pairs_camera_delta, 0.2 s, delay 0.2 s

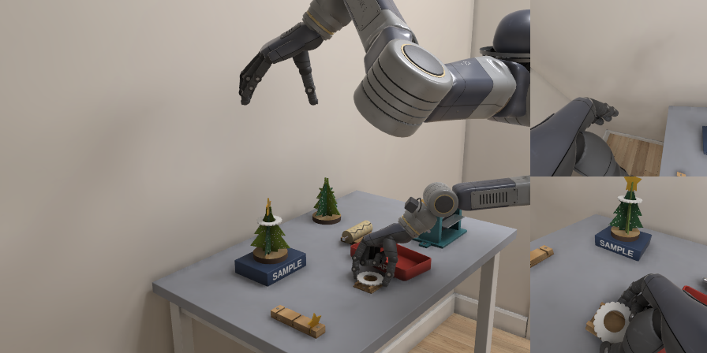R 242 231 1324, -25 96 -13, -83 -14 54, 36, tips 15 11 124, 15 81 125, 6 43 68, -10 40 61, -21 39 55. L 27 -142 1027, -4 90 44, 100 6 -4, 96, tips 15 12 123, 21 -106 124, 4 -106 125, -13 -107 122, -28 -104 102. Base. Camera 652, -4 -95 -31

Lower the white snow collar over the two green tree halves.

R: position x=-4 y=-48 z=-1 grip=-15 thumb thumb_x=+1 thumb_y=+6 thumb_z=-1 index index_x=+0 index_y=-5 index_z=+0 middle middle_x=+0 middle_y=+0 middle_z=-1 ring ring_x=+0 ring_y=+1 ring_z=-1 little little_x=+0 little_y=+1 little_z=-1 | L: position x=+0 y=+0 z=+0 rotation rx=+0.0 ry=+0.0 rz=+0.1 | base forward=+0 left=+0 turn_left=+0.0
